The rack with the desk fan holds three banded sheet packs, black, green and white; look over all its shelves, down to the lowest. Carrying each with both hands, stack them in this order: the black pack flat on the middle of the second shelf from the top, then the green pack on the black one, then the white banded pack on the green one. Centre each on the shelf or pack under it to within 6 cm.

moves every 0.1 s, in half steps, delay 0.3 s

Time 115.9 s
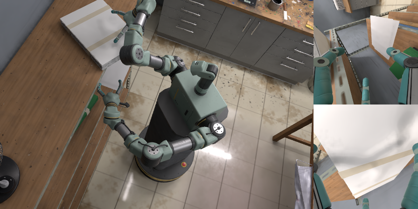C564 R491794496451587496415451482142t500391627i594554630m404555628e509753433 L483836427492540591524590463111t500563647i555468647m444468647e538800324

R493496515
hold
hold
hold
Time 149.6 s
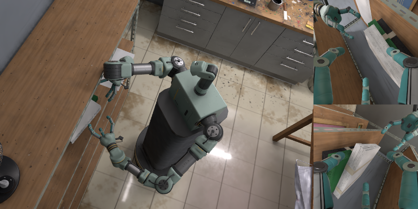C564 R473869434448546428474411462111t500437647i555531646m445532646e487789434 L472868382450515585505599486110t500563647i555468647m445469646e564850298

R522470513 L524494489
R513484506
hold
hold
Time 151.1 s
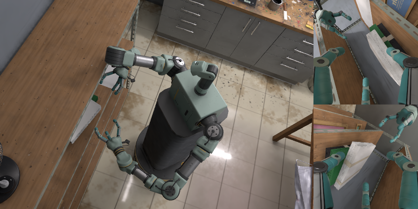C564 R481860439448546427474411462111t500437647i555531646m445532646e488780443 L479867378450515585505599486110t500563647i555468647m445469646e570849293

done
